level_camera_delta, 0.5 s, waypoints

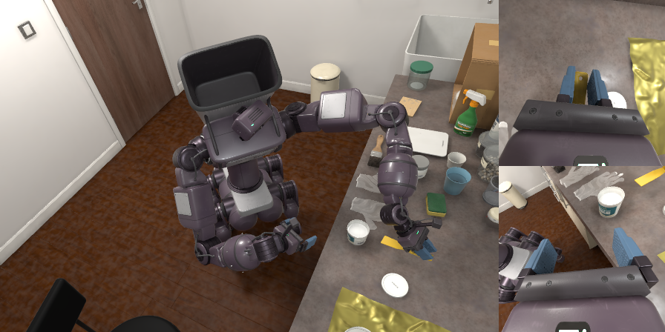R 56 1057 687, 73 38 57, 61 1 -79, 94. L 465 1096 596, 60 62 -50, -63 -3 -78, 23. Camera 1205, -9 71 70, 99 12 0

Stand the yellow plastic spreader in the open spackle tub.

R500500500 L399396531455534461477
